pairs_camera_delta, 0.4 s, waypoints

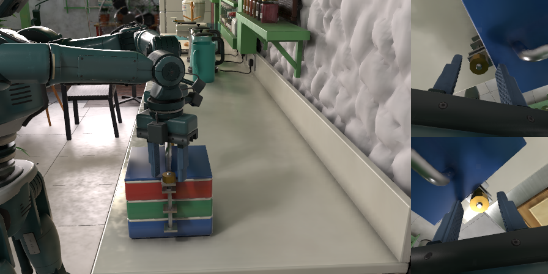R -73 70 892, 1 94 35, 90 14 -40, 50. L -91 -2 1091, 1 94 34, -58 28 -77, 50. Base. Camera 534, 0 -94 -34

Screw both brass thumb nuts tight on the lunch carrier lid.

R: position x=-11 y=-52 z=-22 rotation rx=+0.0 ry=+0.1 rz=+0.0 | L: position x=-10 y=-54 z=-14 rotation rx=+0.0 ry=+0.0 rz=+0.0 | base forward=+0 left=+0 turn_left=+0.0
